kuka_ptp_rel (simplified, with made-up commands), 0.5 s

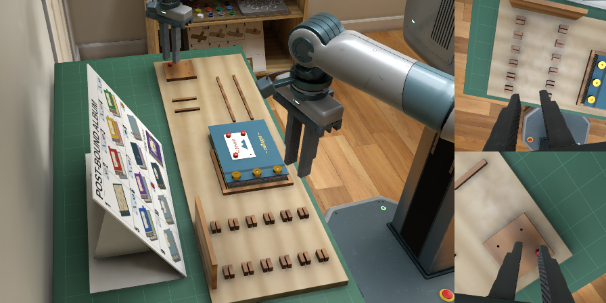R joints 77 54 -84 82 -96 84 -12, 658 -433 72, 0 1 -100, 64 -76 -1, 24. L joints 99 49 -90 106 -82 94 -107, 584 271 246, 0 0 -100, 25 -97 0, 29. Torso joints 751. Base. Camera 959 926 924, -25 -71 -66, -95 31 3

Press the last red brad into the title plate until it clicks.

R: PTP_REL {A1 -0.13, A2 0.23, A3 0.19, A4 -0.85, A5 0.06, A6 -0.07, A7 -1.10}
L: PTP_REL {A1 0.01, A2 -0.03, A3 0.00, A4 0.02, A5 0.00, A6 0.01, A7 0.05}
